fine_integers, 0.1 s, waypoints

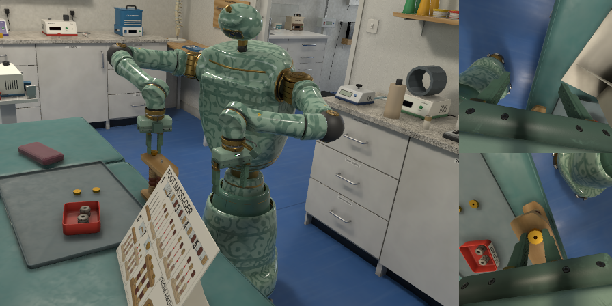R 466 -99 882, 0 -1 -100, -86 52 -1, 24. L 536 274 896, 0 1 -100, 94 -34 0, 88. Base. Camera 1511 901 1463, -78 -51 -37, -57 82 8
46648,-9877,88154,15421,-27358,147,2447,53563,27406,89622,-25668,-17917,-129,8754,0,0,0

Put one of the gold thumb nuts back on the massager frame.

46718,-9783,88210,5633,-30984,125,2028,53591,27402,89603,-25707,-17874,-101,8754,3,4,3
